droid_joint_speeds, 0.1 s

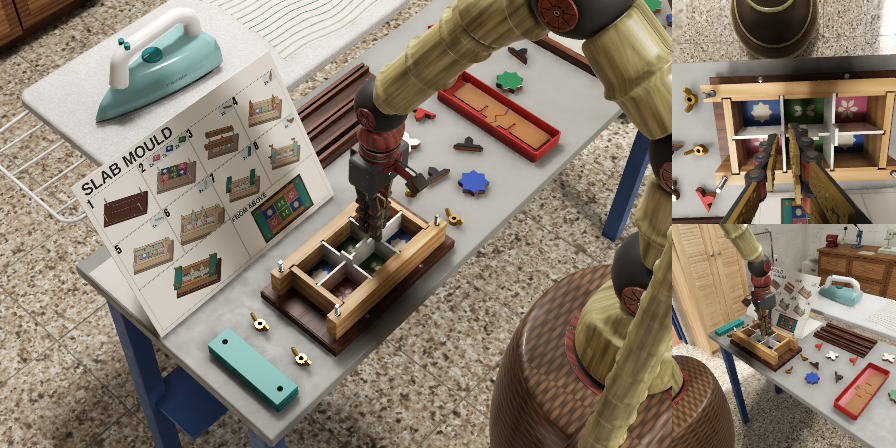R joints -5 4 39 105 0 32 4, 487 42 945, 0 0 -100, -1 100 0, 13. Torso joints 262. Base. Camera -156 816 2207, 43 -45 -78, -73 -69 0

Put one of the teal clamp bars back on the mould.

[-0.19, -0.08, -0.07, 0.01, -0.01, 0.14, 0.20, 0.60, 0.000, 0.000, 0.000, 0.00]
